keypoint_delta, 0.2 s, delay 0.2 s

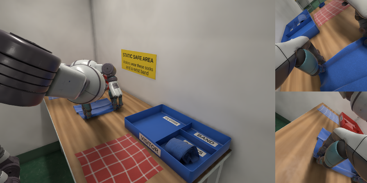R -292 452 780, -5 100 6, -59 -7 81, 0, tips 22 44 153, 30 64 155, 6 65 155. L -143 453 883, -3 100 4, -58 -5 81, 0, tips 23 -45 154, 31 -64 155, 4 -60 154. Base. Camera 477, 0 36 93, 100 -1 0

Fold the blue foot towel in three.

R484475521510499488516502481t504532486i499478490m501489494 L486475522510502484510499484t502465485i496524489m502510494 B500500500
